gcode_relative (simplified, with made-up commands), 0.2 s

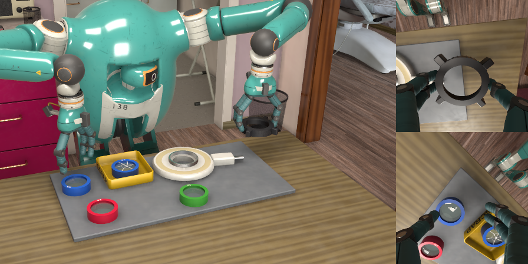R 439 -250 78, -1 0 -100, -68 73 1, 83, tips 0 -50 146, 12 49 147, -12 49 147. L 460 258 103, 0 0 -100, 16 99 0, 84, tips 0 52 145, 12 -48 147, -12 -49 146. Base. Camera 1617 -475 719, -82 39 -43, 41 91 3

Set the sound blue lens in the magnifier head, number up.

T1 G91 G1 X8.3 Y-2.5 Z-0.2 A-0.2 B-0.2 C-7.5 S82.2
T2 G91 G1 X0.0 Y0.0 Z0.0 A0.0 B0.0 C0.0 S68.7
